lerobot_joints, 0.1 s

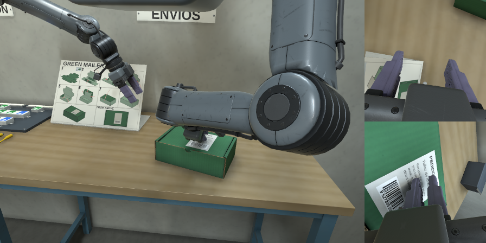R joints -35 11 -54 111 59 -19 -95, 240 -71 94, 74 -5 -67, 67 -4 74, 12. L joints 22 78 -62 129 -33 -20 34, 321 235 174, 27 -42 -86, -96 -19 -21, 64. Torso joints 658. Base. Camera -453 -240 435, 87 31 -38, 34 -94 3
{"right_j1.pos": -34.8, "right_j2.pos": 10.9, "right_j3.pos": -53.5, "right_j4.pos": 111.2, "right_j5.pos": 59.2, "right_j6.pos": -19.2, "right_j7.pos": -95.3, "right_grip.pos": 13, "left_j1.pos": 21.5, "left_j2.pos": 77.7, "left_j3.pos": -62.4, "left_j4.pos": 128.7, "left_j5.pos": -32.8, "left_j6.pos": -20.3, "left_j7.pos": 33.5, "left_grip.pos": 68, "t1.pos": 657.7, "forward.pos": 0.0, "left.pos": 0.0, "turn_left.pos": 0.0}

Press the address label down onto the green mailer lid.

{"right_j1.pos": -33.0, "right_j2.pos": 10.3, "right_j3.pos": -52.4, "right_j4.pos": 112.3, "right_j5.pos": 58.8, "right_j6.pos": -21.9, "right_j7.pos": -96.9, "right_grip.pos": 13, "left_j1.pos": 21.6, "left_j2.pos": 77.7, "left_j3.pos": -62.3, "left_j4.pos": 128.8, "left_j5.pos": -32.9, "left_j6.pos": -20.2, "left_j7.pos": 33.7, "left_grip.pos": 68, "t1.pos": 657.4, "forward.pos": -0.1, "left.pos": -0.1, "turn_left.pos": 0.0}
